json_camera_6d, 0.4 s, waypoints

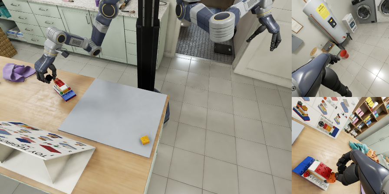R -516 -97 866, -11 63 77, -64 55 -54, 19, tips 15 30 124, 24 64 125, 7 64 125, -10 40 66, -21 39 60. L 594 -275 830, -2 65 76, -76 -50 41, 96, tips 15 12 123, 21 -106 124, 4 -106 125, -13 -107 122, -28 -104 102. Base. Camera 702, 2 -65 -76
{"right": {"position": [-0.516, -0.097, 0.866], "rotation": [0.760, 0.553, -0.343, -0.641, 0.547, -0.538], "gripper": 0.019, "thumb": [0.015, 0.030, 0.124], "index": [0.024, 0.064, 0.125], "middle": [0.007, 0.064, 0.125], "ring": [-0.010, 0.040, 0.066], "little": [-0.021, 0.039, 0.060]}, "left": {"position": [0.594, -0.275, 0.830], "rotation": [-0.648, 0.570, -0.506, -0.762, -0.501, 0.411], "gripper": 0.096, "thumb": [0.015, 0.012, 0.123], "index": [0.021, -0.106, 0.124], "middle": [0.004, -0.106, 0.125], "ring": [-0.013, -0.107, 0.122], "little": [-0.028, -0.104, 0.102]}, "base": [0.000, 0.000, 0.000]}

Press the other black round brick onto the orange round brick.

{"right": {"position": [-0.543, -0.061, 0.845], "rotation": [0.760, 0.552, -0.343, -0.641, 0.546, -0.540], "gripper": 0.019, "thumb": [0.015, 0.030, 0.124], "index": [0.024, 0.064, 0.125], "middle": [0.007, 0.064, 0.125], "ring": [-0.010, 0.040, 0.066], "little": [-0.021, 0.039, 0.059]}, "left": {"position": [0.594, -0.274, 0.830], "rotation": [-0.648, 0.570, -0.506, -0.762, -0.501, 0.411], "gripper": 0.096, "thumb": [0.015, 0.012, 0.123], "index": [0.021, -0.106, 0.124], "middle": [0.004, -0.106, 0.125], "ring": [-0.013, -0.107, 0.122], "little": [-0.028, -0.104, 0.102]}, "base": [0.000, 0.000, 0.000]}
